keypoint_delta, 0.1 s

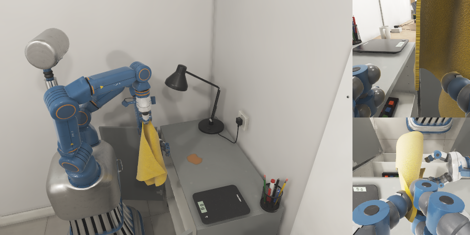R -155 598 947, 0 100 0, -20 0 98, 0, tips 0 -9 117, 15 8 119, -17 7 119. L -121 875 1038, 44 8 -89, -90 0 -45, 63, tips 0 44 116, 15 -41 117, -15 -41 117. Camera 1760, -2 53 85, 100 4 0

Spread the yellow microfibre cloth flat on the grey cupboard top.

R500500500t500511492i499493496m502493497 L509507478513501505495501500t500495500i500505500m500505500
